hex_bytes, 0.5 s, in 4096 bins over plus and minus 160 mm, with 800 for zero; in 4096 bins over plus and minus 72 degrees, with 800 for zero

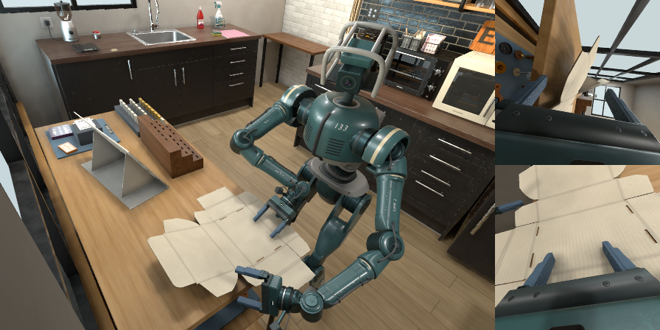R 127 857 758, -67 52 -53, -62 0 79, 90. L 37 797 472, -91 18 36, -11 -97 22, 110. Base. Camera 875, 4 60 80, 100 -7 0

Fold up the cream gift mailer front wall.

8008008008008008002DB7948469717CE7A8816000800800800
